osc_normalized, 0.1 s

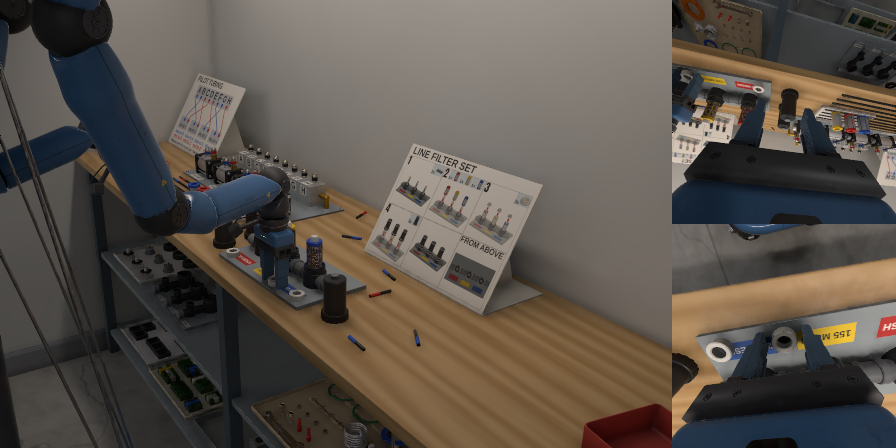R 507 -51 27, 0 0 -100, 0 100 0, 50. L 354 219 167, 57 0 -82, 0 100 0, 50. Base. Camera -235 -1323 711, 54 76 -35, 81 -58 0

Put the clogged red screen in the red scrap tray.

[0.003, 0.005, 0.106, -0.006, -0.011, 0.014, -0.19, 0.000, 0.000, 0.000, 0.000, 0.000, 0.000, -0.06, 0.000, 0.000, 0.000]
